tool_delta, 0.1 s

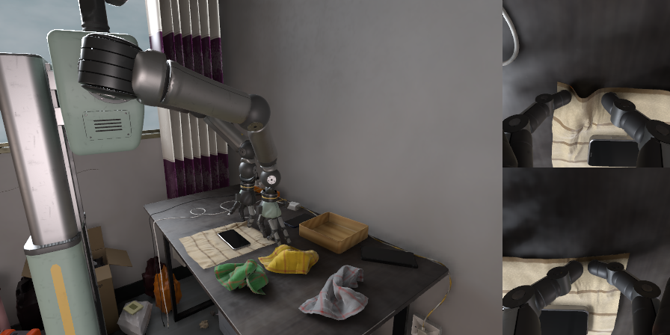R 43 510 976, -8 100 -4, 60 2 -80, 4, tips 0 -12 141, 23 97 134, 0 9 143, -23 96 135. L -41 507 1106, -7 100 -5, 50 -1 -87, 31, tips 0 26 145, 23 -103 129, 0 -23 146, -23 -103 129. Base. Camera 1255, -1 23 97, 100 4 0

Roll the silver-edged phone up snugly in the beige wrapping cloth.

R500497503500500500517t500492504i500505496m500508504r500506495 L500503502500500500492t500496500i500500500m500504500r500500500 B500500500
